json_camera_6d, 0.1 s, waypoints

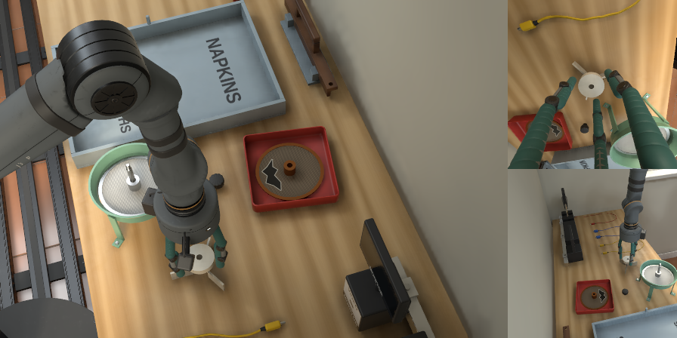R -100 155 1241, 3 54 84, -73 59 -35, 67. Camera 1187, -4 -54 -84
{"arm": {"position": [-0.100, 0.155, 1.241], "rotation": [0.683, 0.600, -0.415, -0.729, 0.586, -0.354], "gripper": 0.067}}

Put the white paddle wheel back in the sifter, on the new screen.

{"arm": {"position": [-0.099, 0.162, 1.253], "rotation": [0.684, 0.599, -0.417, -0.729, 0.588, -0.351], "gripper": 0.067}}
